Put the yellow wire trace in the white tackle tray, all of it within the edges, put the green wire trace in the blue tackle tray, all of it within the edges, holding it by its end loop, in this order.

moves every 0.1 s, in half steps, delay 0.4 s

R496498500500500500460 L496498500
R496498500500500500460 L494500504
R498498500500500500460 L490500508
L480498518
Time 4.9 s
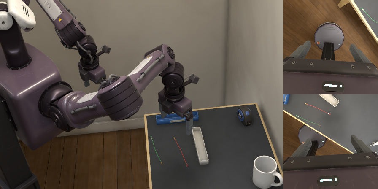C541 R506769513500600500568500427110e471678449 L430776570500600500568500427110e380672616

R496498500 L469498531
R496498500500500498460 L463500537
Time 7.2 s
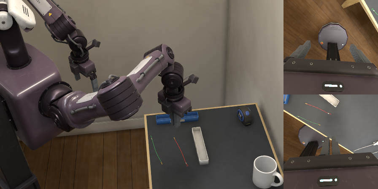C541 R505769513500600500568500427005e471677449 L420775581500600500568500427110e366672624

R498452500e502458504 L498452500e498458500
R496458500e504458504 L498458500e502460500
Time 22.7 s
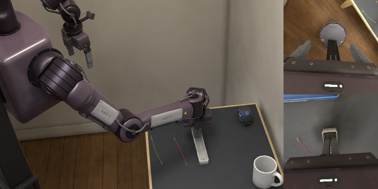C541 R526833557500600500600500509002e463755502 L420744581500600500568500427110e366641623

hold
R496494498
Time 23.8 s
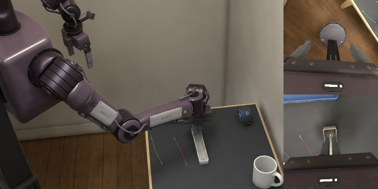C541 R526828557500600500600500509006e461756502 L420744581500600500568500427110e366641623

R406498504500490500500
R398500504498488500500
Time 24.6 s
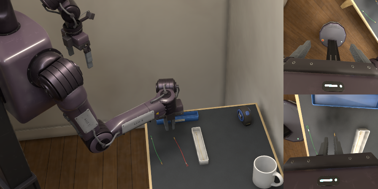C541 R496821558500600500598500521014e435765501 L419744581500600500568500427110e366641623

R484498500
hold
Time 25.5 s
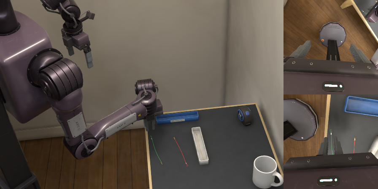C541 R479821559500600500597500526014e424767496 L419745581500600500568500427110e366641623

R502536488
R500532494
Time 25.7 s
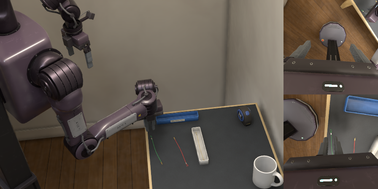C541 R479822559500600500596500526014e425767495 L419744581500600500568500427110e366641623

R500524498
R500518498
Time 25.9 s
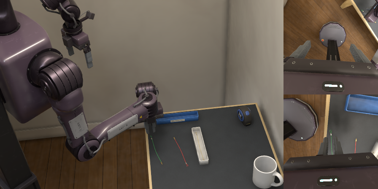C541 R479825558500600500597500526014e427767493 L419744581500600500568500427110e366641623

R498514498
R498508498
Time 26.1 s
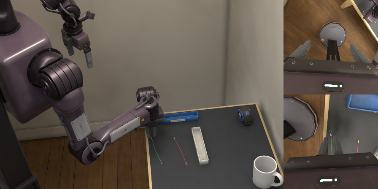C541 R480830557500600500597500526014e431767489 L420744581500600500568500427110e366641623

R498504500
R498502500
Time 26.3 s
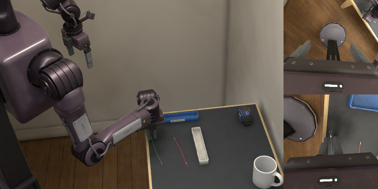C541 R480832557500600500597500526014e432767488 L420744581500600500568500427110e366641623

hold
hold
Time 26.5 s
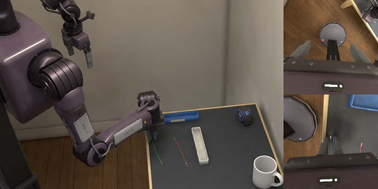C541 R480834557500600500597500526014e433767487 L420744581500600500568500427110e366641623

R498502500500500500486
hold
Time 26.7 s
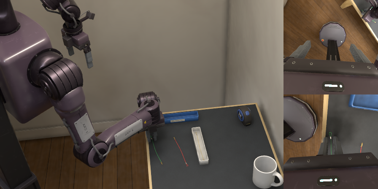C541 R480835557500600500597500526014e434766487 L419744581500600500568500427110e366641623

hold
hold
hold
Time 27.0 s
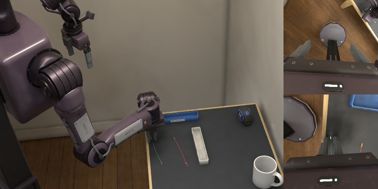C541 R480835557500600500597500526014e434766487 L419744581500600500568500427110e366641623

hold
hold
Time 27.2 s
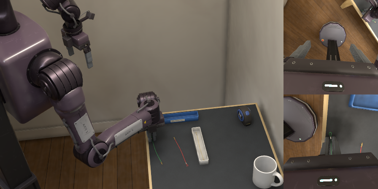C541 R480835557500600500597500526002e434766487 L419745581500600500568500427110e366641623

R498492500
R498478500
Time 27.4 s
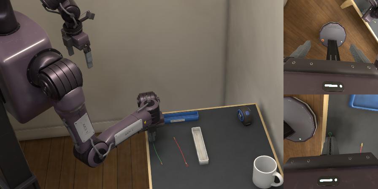C541 R480835557500600500597500526001e434766487 L419744581500600500568500427110e366641623

R498456500
R498436500500498500500
R498428502500494500500e451498545
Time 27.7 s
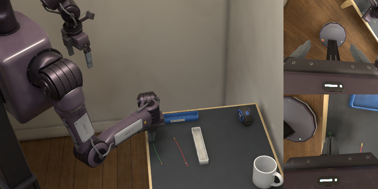C541 R480835557500600500597500526001e434766487 L419744581500600500568500427110e366641623

R500428506498488500500e459496543
R502444514498476500500e481496542
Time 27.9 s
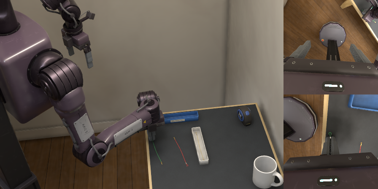C541 R480833557500600500597500526001e432767488 L420745581500600500568500427110e366641623

R506462522500464498500e503496536
R509482530500452498500e519496528
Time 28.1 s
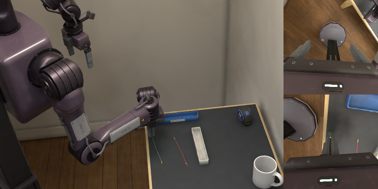C541 R480826557500600500596500527001e427767492 L420744581500600500568500427110e366641623

R511494534500444500500e529494529
R511498538500440500500
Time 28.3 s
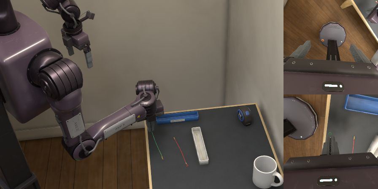C541 R480818558500600500595500531001e422766497 L419744581500600500568500427110e366641623

R511498540500440500500
R511498538500440500500
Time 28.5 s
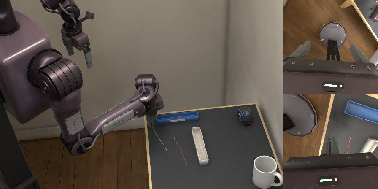C541 R481813561500600500588500547001e422766502 L419744581500600500568500427110e366641623

R511498538502438500500
R509498538502438500500
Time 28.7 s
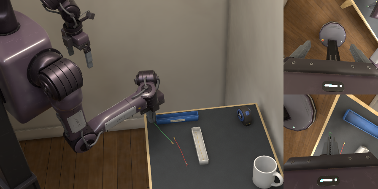C541 R482813564500600500579500561001e424765504 L420744581500600500568500427110e366641623

R509498536500442500500
R509498532500448500500
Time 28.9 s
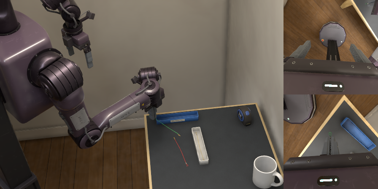C541 R483813569500600499563500578001e428765507 L420744581500600500568500427110e366641623

R507498528502458500500e532490513
R504498518502472500500e522494508
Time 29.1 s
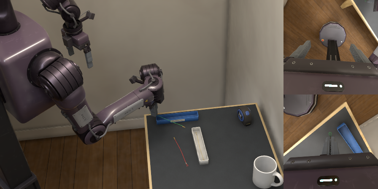C541 R484813573500600500543500590001e431763510 L419745581500600500568500427110e366641623

R502498508500482500500e516494506
hold
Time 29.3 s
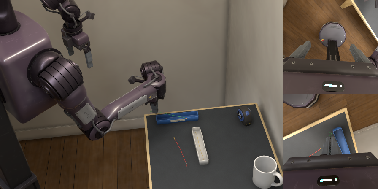C541 R486813577500600500521500598001e435762514 L419744581500600500568500427110e366641623

hold
hold
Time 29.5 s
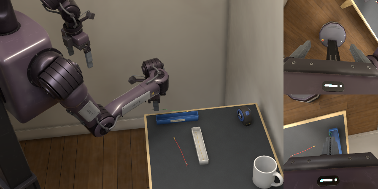C541 R487813581500600500504500600001e439761515 L420745581500600500568500427110e366641623

hold
hold
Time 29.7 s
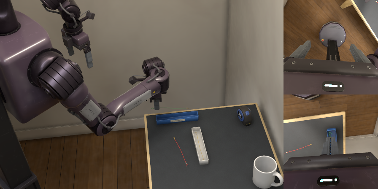C541 R487813582500600500496500600001e440760516 L419744581500600500568500427110e366641623

R500498498
hold
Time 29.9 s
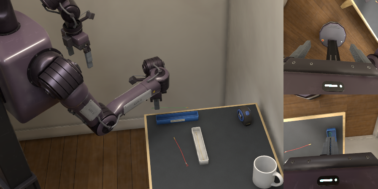C541 R487813582500600500496500600001e440760516 L419744581500600500568500427110e366641623

hold
hold
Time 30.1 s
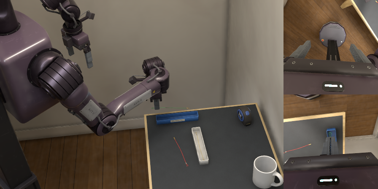C541 R487813582500600500496500600001e440760516 L419744581500600500568500427110e366641623

R502508500500498500500
R508520502
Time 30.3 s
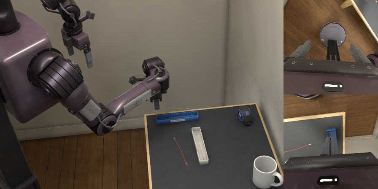C541 R487813582500600500496500600001e440760516 L419744581500600500568500427110e366641623

R518534502500498500500
R526544499502496500500
R522546498
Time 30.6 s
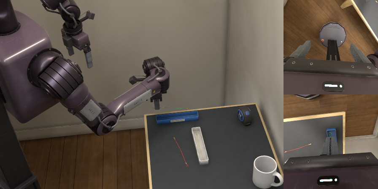C541 R487813582500600500496500600001e440760516 L419744581500600500568500427110e366641623

R512544498
R502538498
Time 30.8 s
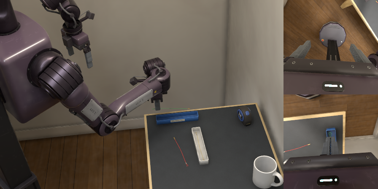C541 R488815582500600500495500600001e443760515 L419744581500600500568500427110e366641623

R498530498
R498522498500500498500
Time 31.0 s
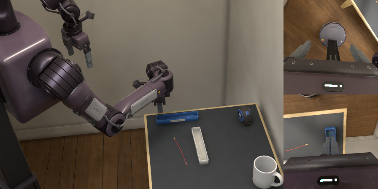C541 R491821583500600499494500600001e449759513 L419744581500600500568500427110e366641623

R500518498
R500512500
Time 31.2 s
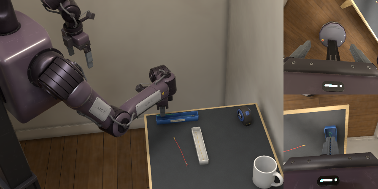C541 R493826583500600500494500600001e453758511 L420745581500600500568500427110e366641623

R498508500
R496504498
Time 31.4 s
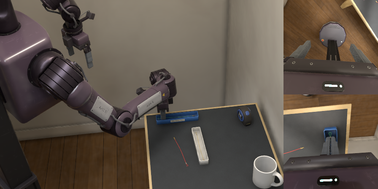C541 R493829583500600500494500600001e455758509 L420744581500600500568500427110e366641623

R498502498500500500510
R498500498500500500507
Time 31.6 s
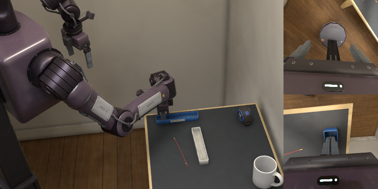C541 R493832582500600500494500600001e456757509 L419744581500600500568500427110e366641623

hold
hold
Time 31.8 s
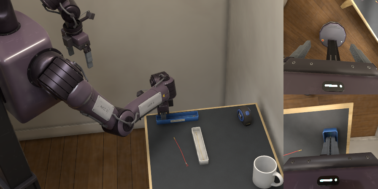C541 R493833583500600500494500600001e456757509 L420744581500600500568500427110e366641623

hold
hold
